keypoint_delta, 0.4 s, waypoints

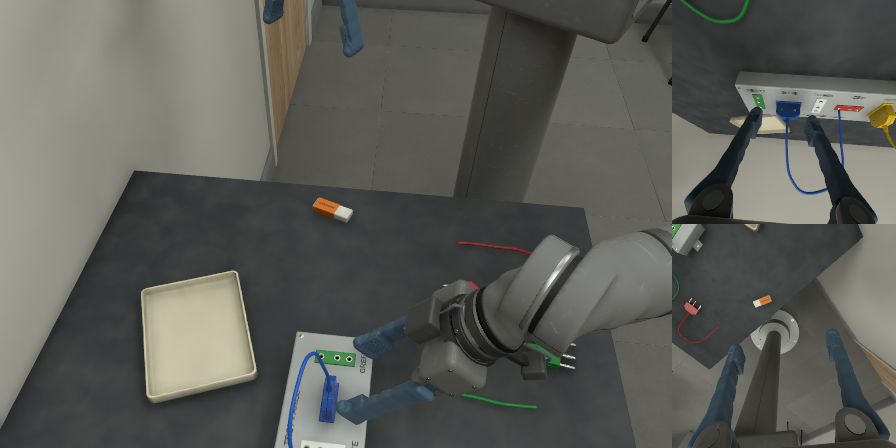R -33 417 741, 0 100 0, -79 0 61, 124. L 29 599 324, -61 79 13, -24 -3 -97, 66. Camera 693, 0 74 68, 100 0 0

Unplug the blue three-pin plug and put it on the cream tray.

R500500500 L474537506503498485482494489
